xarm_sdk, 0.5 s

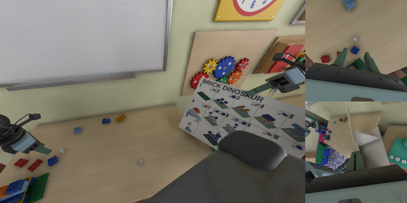R 289 -553 320, 43 59 -68, 32 -81 -49, 3. L 597 293 106, 7 -12 -99, -82 -57 1, 51. Base. Camera 178 -40 565, 67 -36 -65, -47 -88 0
right.set_servo_cartesian([288.5, -553.2, 320.1, -144.1, -32.5, 0.5])
right.set_gripper_position(21)
left.set_servo_cartesian([596.6, 292.7, 105.7, 179.3, -7.7, -54.9])
left.set_gripper_position(398)
base.move(0.0, 0.0, 0.0)

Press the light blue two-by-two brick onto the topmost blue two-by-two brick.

right.set_servo_cartesian([288.1, -553.4, 320.5, -143.7, -32.4, 0.3])
right.set_gripper_position(0)
left.set_servo_cartesian([655.5, 251.0, 82.2, 179.6, -12.2, -34.3])
base.move(0.2, 0.2, 0.0)
